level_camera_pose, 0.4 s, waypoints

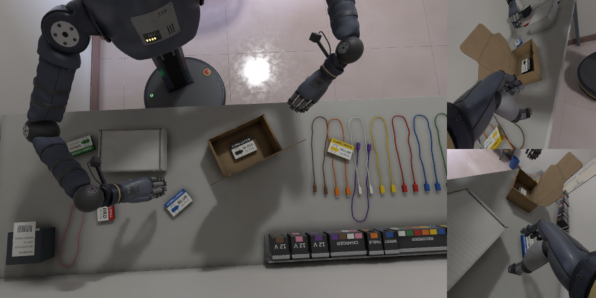R -255 871 -4, 1 100 -1, 97 -1 23, 82, tips 15 -1 124, 21 97 127, 4 95 125, -13 97 122, -27 93 108. L 273 841 305, -7 100 -6, 70 9 71, 47, tips 15 -16 124, 21 -77 125, 4 -77 125, -13 -78 122, -27 -80 109. Base. Camera 1778, 1 99 14, 100 -1 0
R436718249501600499597499523082t500500500i500500500m500500500r500500500l500500500 L568710326493600494570509571047t500500500i500500500m500500500r500500500l500500500 B500500500

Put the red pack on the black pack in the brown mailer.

R412719239501600499599500517083t500499500i500503498m499501500l499503498
